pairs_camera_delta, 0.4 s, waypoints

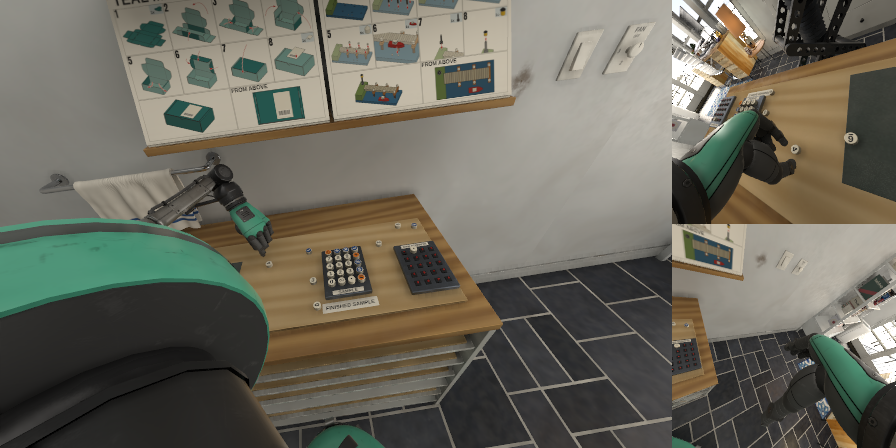R 336 -133 109, 10 75 65, 67 -53 51, 96, tips 15 -12 123, 21 106 124, 4 106 125, -13 107 122, -28 104 102. L -224 75 661, 10 74 66, -72 -40 56, 12, tips 15 -27 124, 15 -66 125, 6 -43 74, -10 -41 66, -21 -39 60. Base. Head 43 34. Camera 1284, -10 -76 -65

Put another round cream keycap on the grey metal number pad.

R: position x=+0 y=+0 z=+0 | L: position x=-74 y=+47 z=-18 rotation rx=+0.9 ry=+13.9 rz=+12.9 grip=+1 thumb thumb_x=+0 thumb_y=+0 thumb_z=+0 index index_x=-1 index_y=-1 index_z=+0 middle middle_x=+0 middle_y=+0 middle_z=+0 ring ring_x=+0 ring_y=+0 ring_z=+0 little little_x=+0 little_y=+0 little_z=+0 | base forward=+0 left=+0 turn_left=+0.0
